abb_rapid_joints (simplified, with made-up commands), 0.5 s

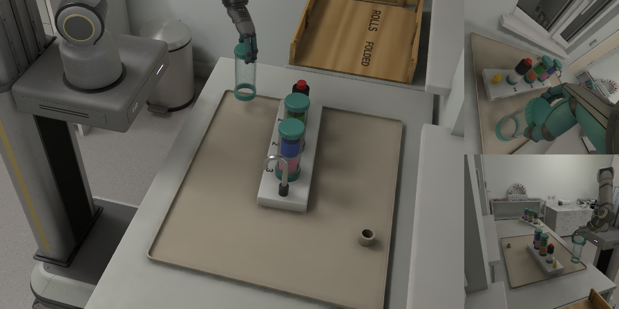R joints -19 22 28 115 129 -68 -45, 386 174 177, 0 0 -100, 52 -85 0, 46, tips 13 9 105, 21 68 105, 6 68 105. Torso joints 574. Base. Camera 680 -951 969, -20 68 -70, 96 28 0
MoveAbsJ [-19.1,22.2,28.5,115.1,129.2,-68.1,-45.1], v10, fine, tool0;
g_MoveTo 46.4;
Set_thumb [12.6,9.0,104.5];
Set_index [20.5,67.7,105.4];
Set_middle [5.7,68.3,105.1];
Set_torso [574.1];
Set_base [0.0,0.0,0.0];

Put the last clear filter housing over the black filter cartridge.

MoveAbsJ [-5.6,7.0,28.1,109.7,134.4,-55.8,-91.5], v300, fine, tool0;
g_MoveTo 31.9;
Set_thumb [15.1,37.3,98.4];
Set_index [18.9,53.3,103.3];
Set_middle [5.3,52.4,101.1];
Set_base [0.0,-0.1,0.0];
